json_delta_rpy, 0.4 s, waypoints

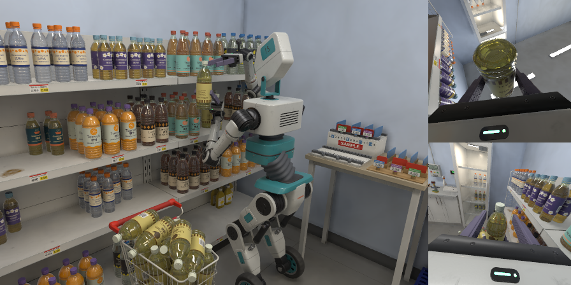R 285 232 1366, 5 98 -20, 100 -5 0, 75. L 285 293 1220, -33 75 57, -92 -40 -1, 79. Base. Camera -948 1375 1423, 70 -66 -28, -68 -73 3

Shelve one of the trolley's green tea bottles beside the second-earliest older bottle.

{"right": {"position": {"x": 2.0, "y": 76.5, "z": 5.4}, "rotation": {"roll": 0.8, "pitch": 0.2, "yaw": 0.1}}, "left": {"position": {"x": -0.7, "y": 0.4, "z": 2.4}, "rotation": {"roll": 0.3, "pitch": 0.1, "yaw": 0.0}, "grip": 0.54}, "base": {"forward": 0.2, "left": 0.1, "turn_left": 0.0}}
